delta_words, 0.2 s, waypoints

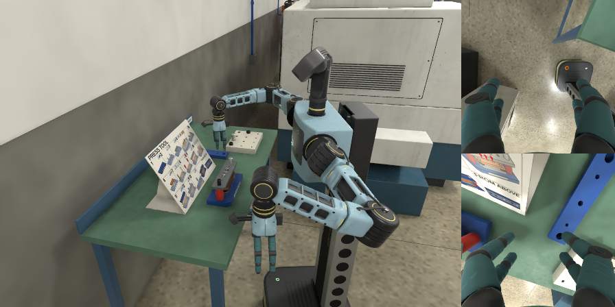R -78 754 1538, 0 100 0, -17 0 99, 71, tips 19 -43 131, 19 43 131, -19 43 131, -19 -44 131. L 72 657 657, 0 100 0, -1 0 100, 112, tips 19 66 131, 19 -66 131, -19 -66 131, -19 66 131. Base. Camera 1738, -1 47 88, 100 3 0

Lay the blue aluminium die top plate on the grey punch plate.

R left 36 down 23 away 45 cw 12 close 1t500500500i500500500m500500500r500501500 L right 0 B500500500
